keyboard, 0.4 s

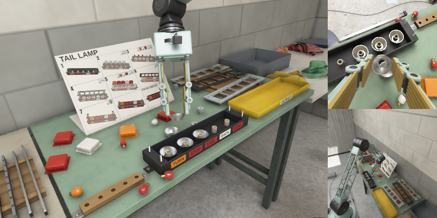R 25 340 653, 3 87 -48, -100 0 -6, 48. Base. Camera 444, -2 46 89, 100 5 0

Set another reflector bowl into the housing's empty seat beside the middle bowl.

> d32 s1 i8 e15 l1 x3
